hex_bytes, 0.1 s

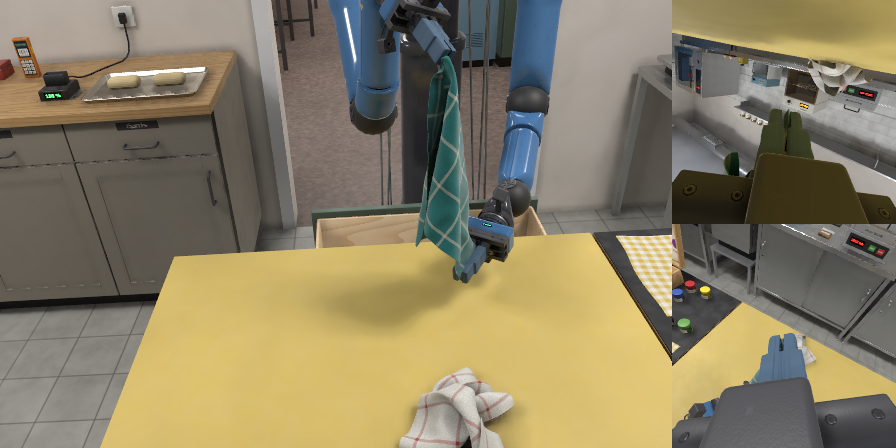R 139 282 892, 34 41 -85, -79 -37 -49, 2. L 180 676 867, -57 18 -80, 81 -1 -58, 6. Base. Camera 1547, -4 54 84, 100 7 0

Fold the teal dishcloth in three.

7D48137FA8007D77A2F967F18587BA7F984487CEE7800800800
